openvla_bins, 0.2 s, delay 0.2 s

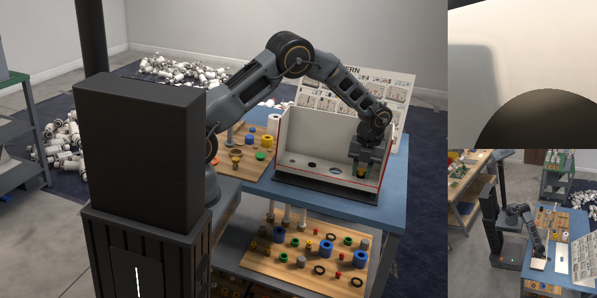R 419 68 1191, -3 88 47, 92 22 -34, 27. Base. Camera 701, 3 -87 -48

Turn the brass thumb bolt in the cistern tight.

126 127 130 125 195 165 62 128 128 128
